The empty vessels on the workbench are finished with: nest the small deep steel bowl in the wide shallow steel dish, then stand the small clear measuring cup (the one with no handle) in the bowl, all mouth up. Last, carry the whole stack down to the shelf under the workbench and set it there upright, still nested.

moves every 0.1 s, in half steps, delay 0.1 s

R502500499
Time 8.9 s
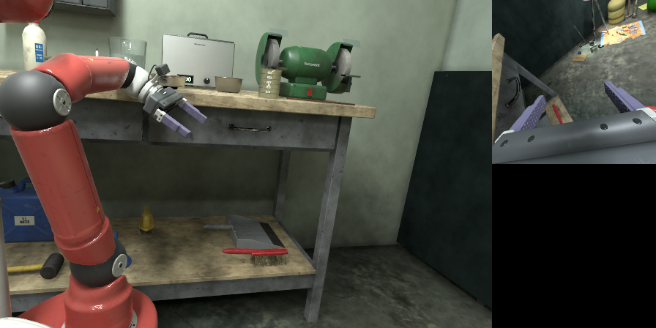C514 R471534465585551492480520404110e417518383

R502496499
R503482501e500482500
R503466501e500464500
R503452501e500452500
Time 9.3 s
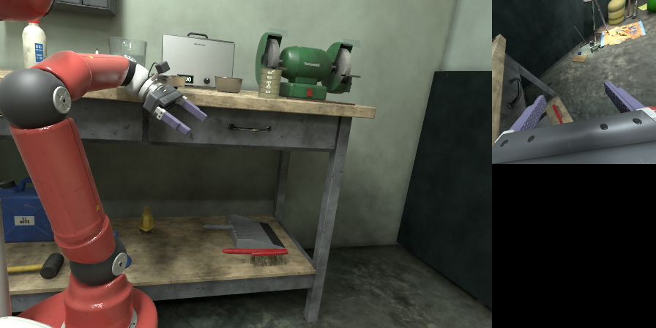C514 R471531465586551492480520404110e417514383

R500444500e501454502
R500448500e501456502
R502456499e500458500
R502460499e500458500
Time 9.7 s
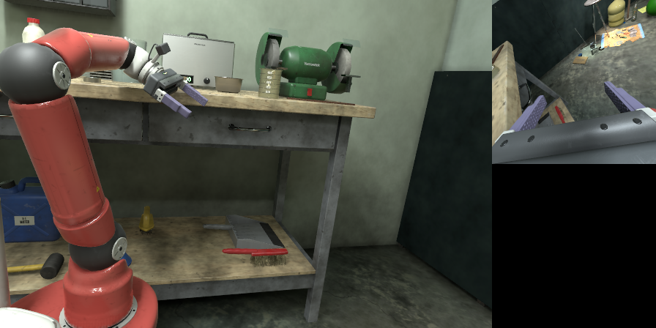C514 R471520465585551492480520404110e417505384

R502456499e500458500
R503458501e500458500
R503470501e499458498
R503486501e499472498
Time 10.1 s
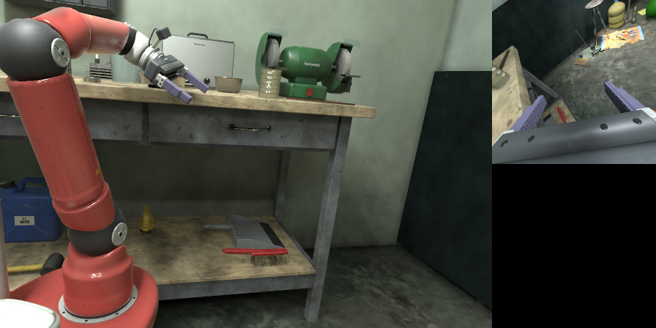C514 R471512465585551492480520404110e417497384

hold
hold
hold
hold
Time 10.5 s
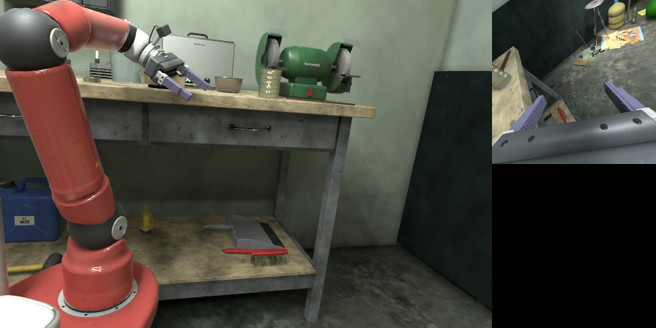C514 R471512465586551492480520404110e417495383

R503494505506504504460
R503486514516510505460
R505476524530520510460
R506470530540528513460
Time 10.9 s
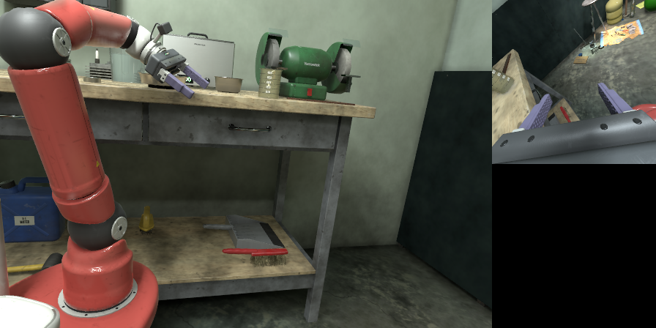C514 R471509467583555492472529409074e417494387

R507472528548532516460
R507478523550534515471
R505482515550536515500
R505488513549536513500
